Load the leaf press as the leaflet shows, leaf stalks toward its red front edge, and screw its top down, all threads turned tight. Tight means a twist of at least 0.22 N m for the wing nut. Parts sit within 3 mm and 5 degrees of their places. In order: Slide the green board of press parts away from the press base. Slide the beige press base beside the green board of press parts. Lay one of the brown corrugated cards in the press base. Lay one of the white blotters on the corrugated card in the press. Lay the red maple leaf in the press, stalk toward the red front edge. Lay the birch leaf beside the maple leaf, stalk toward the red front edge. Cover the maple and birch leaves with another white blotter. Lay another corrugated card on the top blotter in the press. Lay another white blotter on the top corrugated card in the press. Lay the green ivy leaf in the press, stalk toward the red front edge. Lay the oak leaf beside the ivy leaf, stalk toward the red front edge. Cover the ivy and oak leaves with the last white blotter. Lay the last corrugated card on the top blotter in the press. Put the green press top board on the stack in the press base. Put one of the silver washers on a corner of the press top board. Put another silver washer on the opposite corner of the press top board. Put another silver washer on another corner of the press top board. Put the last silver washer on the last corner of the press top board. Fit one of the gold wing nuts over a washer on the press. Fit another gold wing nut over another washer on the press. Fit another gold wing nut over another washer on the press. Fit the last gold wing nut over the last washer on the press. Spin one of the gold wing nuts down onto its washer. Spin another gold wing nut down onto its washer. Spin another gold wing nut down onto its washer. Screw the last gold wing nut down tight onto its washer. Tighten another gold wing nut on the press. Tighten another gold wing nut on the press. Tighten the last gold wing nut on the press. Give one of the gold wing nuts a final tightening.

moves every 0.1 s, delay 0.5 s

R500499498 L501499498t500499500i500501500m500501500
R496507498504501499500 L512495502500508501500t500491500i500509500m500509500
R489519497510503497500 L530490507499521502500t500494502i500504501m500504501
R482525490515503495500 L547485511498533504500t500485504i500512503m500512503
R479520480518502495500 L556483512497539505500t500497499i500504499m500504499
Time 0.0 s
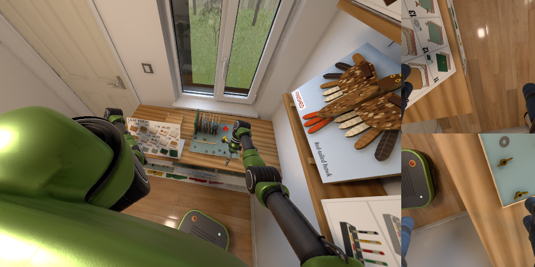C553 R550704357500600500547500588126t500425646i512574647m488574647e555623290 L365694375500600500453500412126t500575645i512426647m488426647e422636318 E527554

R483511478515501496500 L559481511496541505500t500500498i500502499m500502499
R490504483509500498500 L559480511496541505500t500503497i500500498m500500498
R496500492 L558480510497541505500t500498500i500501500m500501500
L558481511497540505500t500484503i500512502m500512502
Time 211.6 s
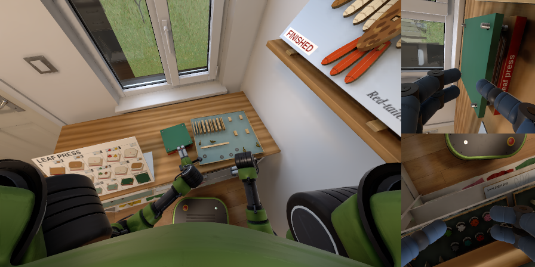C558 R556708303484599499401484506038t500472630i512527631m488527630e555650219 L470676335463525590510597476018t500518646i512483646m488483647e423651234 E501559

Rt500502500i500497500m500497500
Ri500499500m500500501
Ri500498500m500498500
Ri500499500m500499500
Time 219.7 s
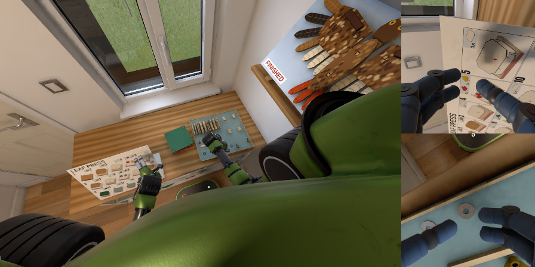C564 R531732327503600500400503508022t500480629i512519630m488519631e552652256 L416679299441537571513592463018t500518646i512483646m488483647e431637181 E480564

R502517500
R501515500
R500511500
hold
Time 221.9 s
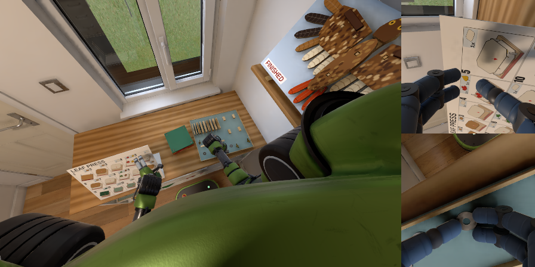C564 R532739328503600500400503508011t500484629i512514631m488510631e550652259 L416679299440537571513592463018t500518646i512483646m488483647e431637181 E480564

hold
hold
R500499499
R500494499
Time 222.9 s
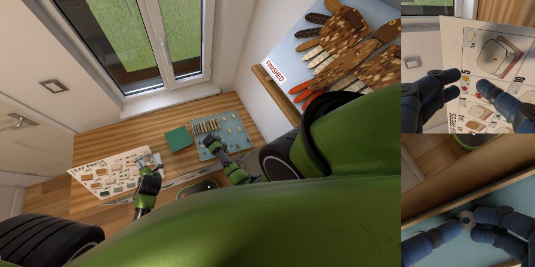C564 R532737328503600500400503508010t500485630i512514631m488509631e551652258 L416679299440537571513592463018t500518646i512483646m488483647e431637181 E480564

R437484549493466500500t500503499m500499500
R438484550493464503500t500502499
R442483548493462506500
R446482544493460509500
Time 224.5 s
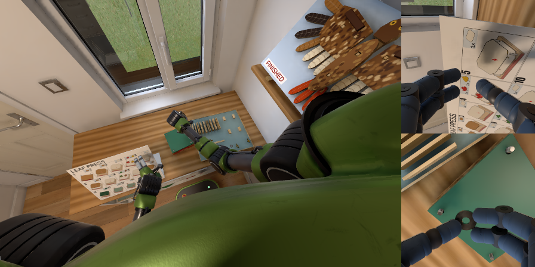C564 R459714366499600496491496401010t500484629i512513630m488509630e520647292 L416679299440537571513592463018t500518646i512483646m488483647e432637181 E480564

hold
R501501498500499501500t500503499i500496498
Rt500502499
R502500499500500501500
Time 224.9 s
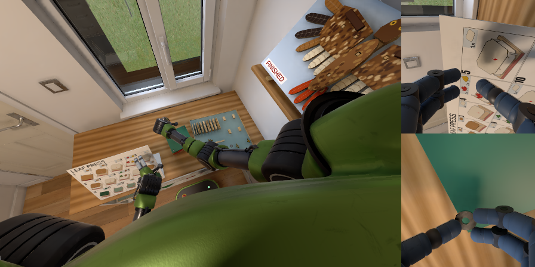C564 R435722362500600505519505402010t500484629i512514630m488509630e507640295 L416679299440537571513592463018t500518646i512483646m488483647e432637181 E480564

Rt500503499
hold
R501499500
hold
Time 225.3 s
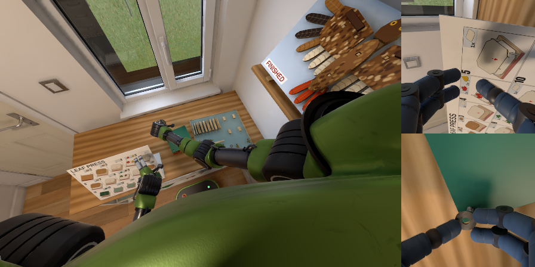C564 R433723362499600505520505402010t500484629i512513630m488509630e505639296 L416679299440537571513592463018t500518646i512483646m488483647e432637181 E480564

hold
R502499500
hold
R502499500
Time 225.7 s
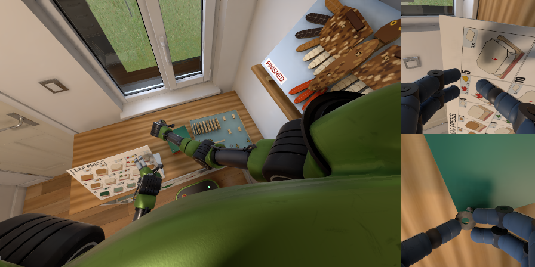C564 R434723361499600505520505402010t500484630i512513630m488509630e506640295 L416679299441537571513592463018t500518646i512483646m488483647e432637181 E480564

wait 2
R502501498
R502503496
R502505496t500503498m500501500
R502507497
R502508499
R501508499t500502499i500497500m500499500
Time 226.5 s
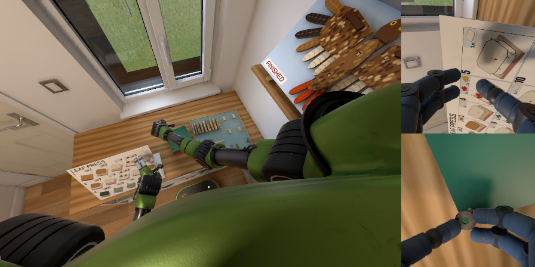C564 R434723362499600505520505402010t500484630i512513630m488509630e506640295 L416679299441537571513592463018t500518646i512483646m488483647e432637181 E480564

R501508500i500497499
R501507499
R501505500t500502499
hold
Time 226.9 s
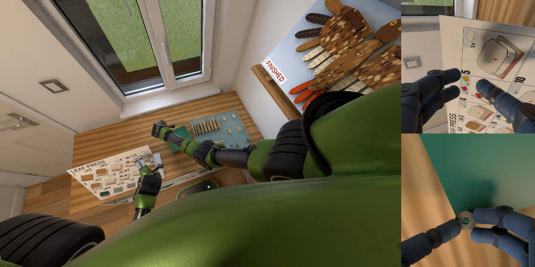C564 R434725361499600505520505402010t500484629i512513630m488510630e505640295 L416679299441537571513592463018t500518646i512483646m488483647e432637181 E480564

hold
Rt500503499
hold
hold
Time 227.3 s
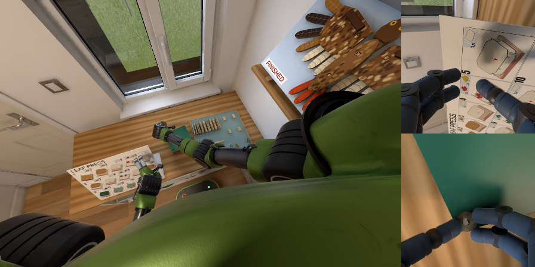C564 R434728361499600505520505402010t500484629i512513630m488509631e504639296 L416679299441537571513592463018t500518646i512483646m488483647e432637181 E480564

Rt500501499i500499499
Rt500500499i500499500m500499500
Rt500498500i500502500m500502500
Rt500497500i500503500m500503500
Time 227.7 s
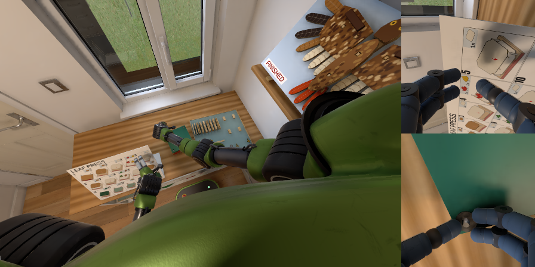C564 R434728361499600505520505402010t500484629i512513630m488509631e504639296 L416679299441537571513592463018t500518646i512483646m488483647e432637181 E480564

Rt500495500i500505500m500505500
Rt500496500i500505500m500509500
Ri500504500
hold
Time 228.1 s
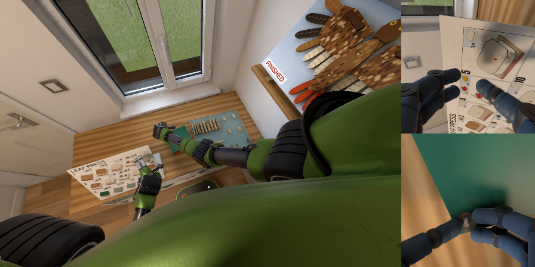C564 R434728361499600505520505402010t500484629i512513630m488509631e504639296 L416679299441537571513592463018t500518646i512483646m488483647e432637181 E480564

hold
hold
hold
hold
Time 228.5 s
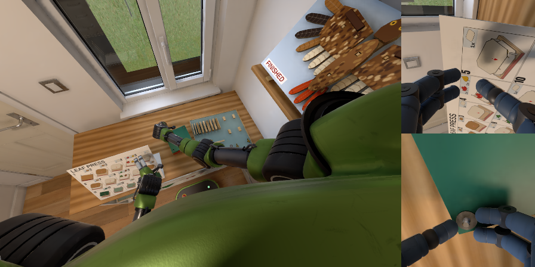C564 R434728361499600505520505402020t500480629i512518630m488515631e504639296 L416679299441537571513592463018t500518646i512483646m488483647e432637181 E480564

R501494499
R501485499
R505472500499504499500
R511461500497511499500
R525458499495521498500
R540464498492531497500
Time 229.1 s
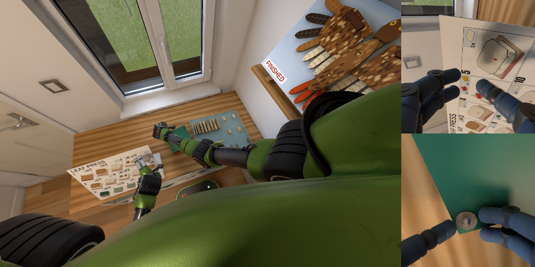C564 R434728361499600505520505402023t500479629i512519630m488519631e504639296 L416679299441537571513592463018t500518646i512483646m488483647e432637181 E480564

R557476496491537496500
R569487495490540496500
R578497494491541495500
R581501494492541495500
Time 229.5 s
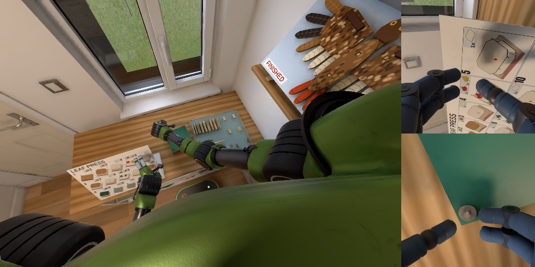C564 R436719361499600504513504401023t500479629i512519630m488519631e508641294 L416679299441537571513592463018t500518646i512483646m488483647e432637181 E480564

R581505492493540495500
R581506490494539495500
R580509487495538495500
R580510485496538495500
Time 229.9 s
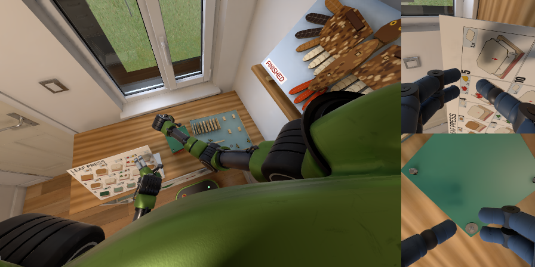C564 R458711359502600492467493406023t500479629i512519630m488519631e517645292 L416679299441537571513592463018t500518646i512483646m488483647e432637181 E480564

R578513481499537496500
R577515477501536496500
R575517472504535495500
R574518469506534495500
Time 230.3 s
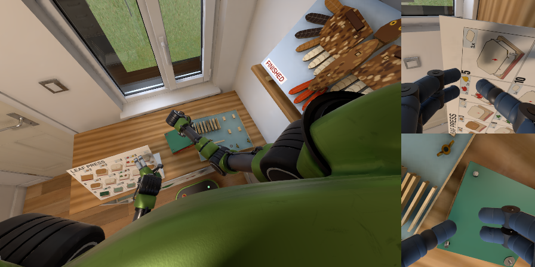C564 R480712357501599485433489427023t500479629i512519630m488519631e528649288 L416679299441537571513592463018t500518646i512483646m488483647e432637180 E480564

R572520467508532494500
R570522466508531494500
R568526467508531494500
R566531469508531495500
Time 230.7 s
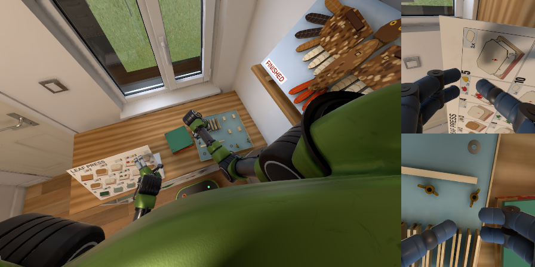C564 R506717350498599483408491462023t500479629i512519630m488519631e539652279 L416679299441537571513592463018t500518646i512483646m488483647e432637180 E480564

R554528475506525496500
R533519484504515497500
R514508493
hold
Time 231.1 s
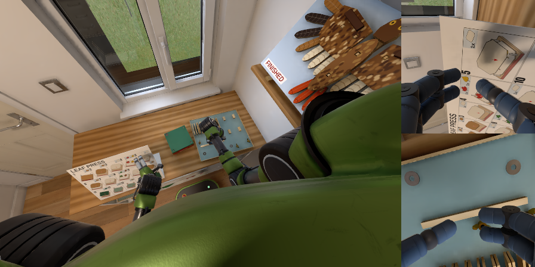C564 R530724340499600492400499498023t500479629i512519630m488519631e547653264 L416679299441537571513592463018t500518646i512483646m488483647e431637181 E480564

hold
hold
hold
hold
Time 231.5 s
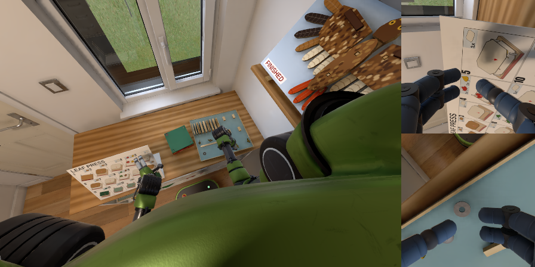C564 R546732332502600499403502524023t500479629i512519630m488519631e548652257 L416679299440537571513592463018t500518646i512483646m488483647e431637181 E480564

R499500500
hold
hold
hold
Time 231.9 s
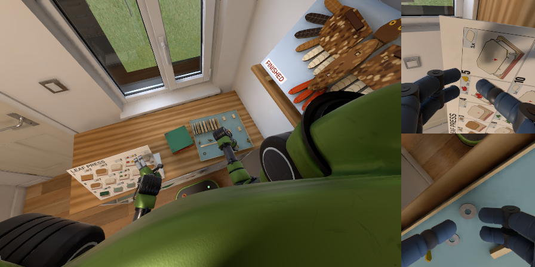C564 R546732332502600499403503525023t500479629i512519630m488519631e548652257 L416679299440537571513592463018t500518646i512483646m488483647e431637181 E480564

R501509500500501500500
R502517500
R502522500
R501519500
R501512500
hold
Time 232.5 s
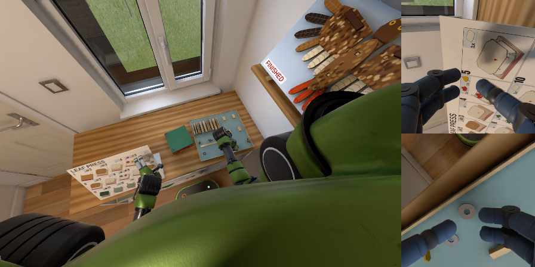C564 R546734332503600499403503525023t500479629i512519630m488519631e548652257 L416679299440537571513592463018t500518646i512483646m488483647e431637181 E480564

R500501500
Rt500500501
hold
hold
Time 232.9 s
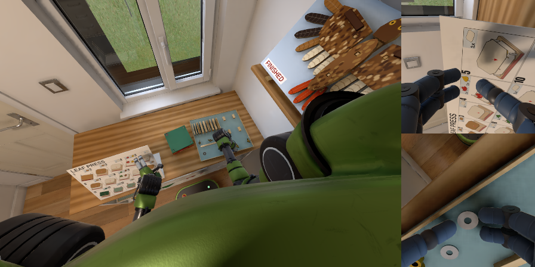C564 R547739332503600499403503526023t500479629i512519630m488519631e547653259 L416679299440537571513592463018t500518646i512483646m488483647e431637181 E480564

Rt500504500i500495500m500495500
hold
Rt500504500
Rt500504501i500495500m500495500
Rt500504501i500495500m500495500
Rt500504501i500495500m500495500
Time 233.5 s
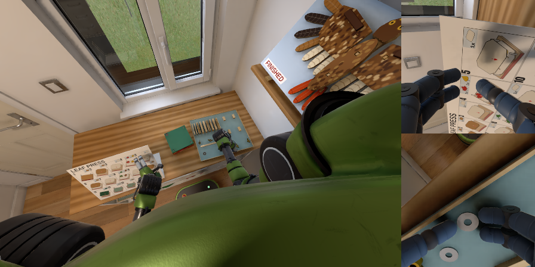C564 R547739332503600499403503526022t500480629i512519630m488519631e547653260 L416679299440537571513592463018t500518646i512483646m488483647e431637181 E480564

Rt500504501i500500499m500499500
Rt500501499i500499499m500499499
Rt500503498i500497498m500497498
hold
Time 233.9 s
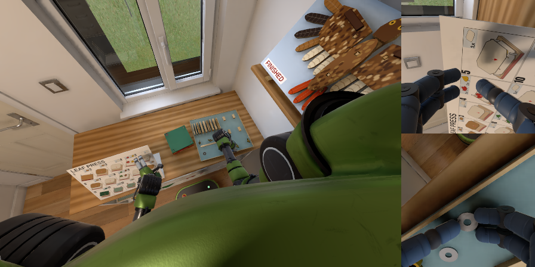C564 R547739332503600499403503526012t500484629i512513630m488513630e547653260 L416679299440537571513592463018t500518646i512483646m488483647e431637181 E480564

hold
hold
R500499499
R500494499
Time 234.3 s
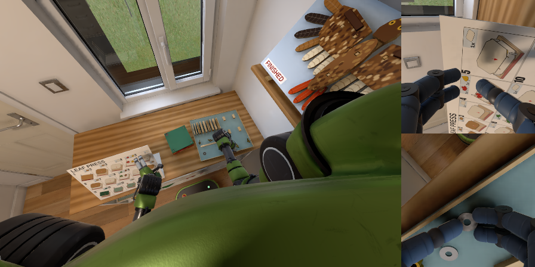C564 R547739333503600499403503526010t500485629i512513631m488513631e547653260 L416679299440537571513592463018t500518646i512483646m488483647e431637181 E480564

R498482500500499500500
R492471503500497500500
R473466509499492499500
R452467515498487499500
R434472520498483500500
R425478521499482501500
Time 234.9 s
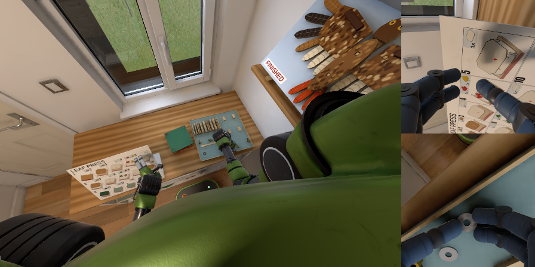C564 R546738332503600499403503526010t500485629i512512631m488512631e548653259 L416679299440537571513592463018t500518646i512483646m488483647e431637181 E480564

R422483521499483502500
R421485519500484503500
R420488517500485503500
R419493514500486501500
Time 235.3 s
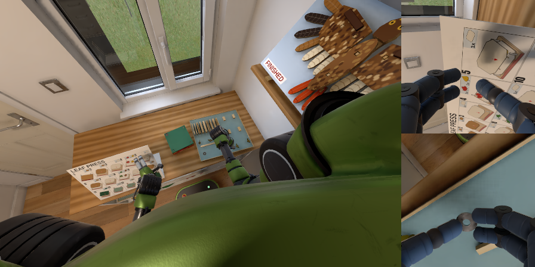C564 R534727337504600498401504513010t500485629i512512631m488512631e547653263 L416678299440537571513592463018t500518646i512483646m488483647e431637181 E480564

R419500509501487499500
R423506503502489497500
R445506499
R470504498
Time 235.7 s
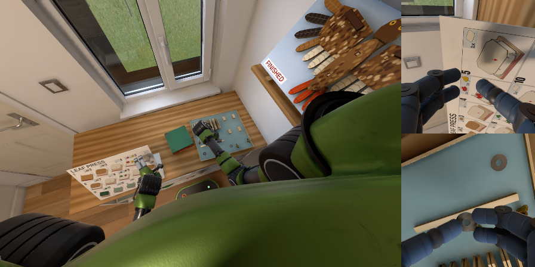C564 R511722343503600499400503496010t500485629i512512631m488512631e540653275 L416679299440537571513592463018t500518646i512483646m488483647e432637181 E480564

hold
hold
hold
hold
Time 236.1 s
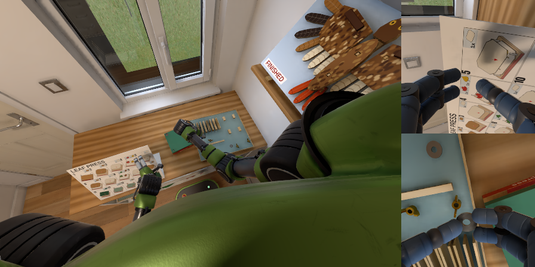C564 R483722346506600501402506481010t500485629i512512631m488512631e525649286 L416679299440537571513592463018t500518646i512483646m488483647e432637181 E480564

hold
R500501500
R500503500
R501505500
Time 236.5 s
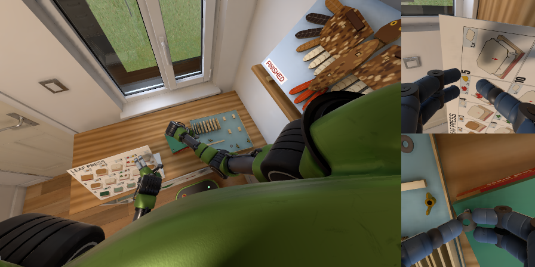C564 R480723346505600501402505481010t500485629i512512631m488512631e523649287 L416679299440537571513592463018t500518646i512483646m488483647e432637181 E480564

R501506500
R501507500
R501508499
R501509499
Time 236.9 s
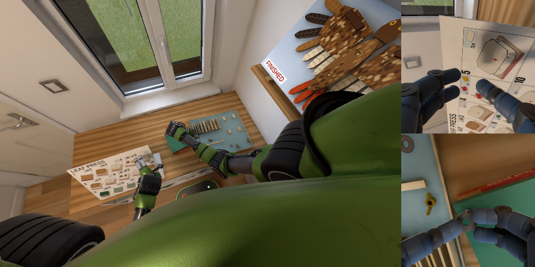C564 R480723346505600501402505481010t500485629i512512631m488512631e524648287 L416679299441537571513592463018t500518646i512483646m488483647e432637181 E480564

R501508499
R501506499
Rt500502499
hold
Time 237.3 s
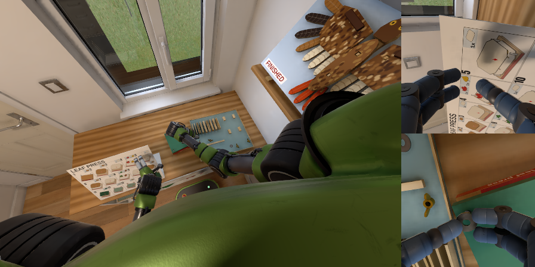C564 R480725346505600501402505481010t500485629i512512631m488512631e523648288 L416679299440537571513592463018t500518646i512483646m488483647e432637181 E480564

hold
Rt500501500i500499500
Rt500501500i500499500
Rt500498500i500502500m500502500
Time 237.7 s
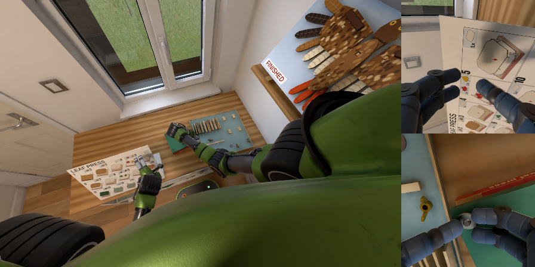C564 R480728346505600501402505481008t500486629i512512630m488510630e522648288 L416679299440537571513592463018t500518646i512483646m488483647e432637181 E480564

Rt500497500i500503500m500503500
Rt500495500i500505500m500505500
Rt500495500i500506500m500508500
Ri500505500m500507501
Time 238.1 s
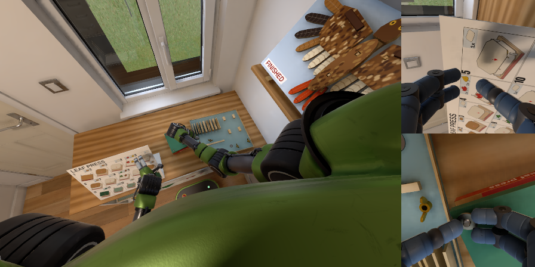C564 R480728346505600501402505481008t500486629i512512630m488510630e522648288 L416679299440537571513592463018t500518646i512483646m488483647e432637181 E480564

hold
hold
Ri500501500
hold
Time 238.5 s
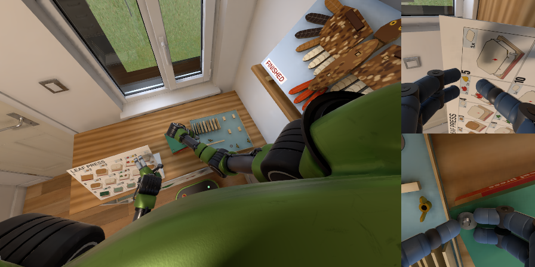C564 R480728346505600501402505481016t500482629i512516630m488514630e522648288 L416679299440537571513592463018t500518646i512483646m488483647e432637181 E480564

hold
R500495499
R500488499
R505476503499500503500
R513465509496501508500
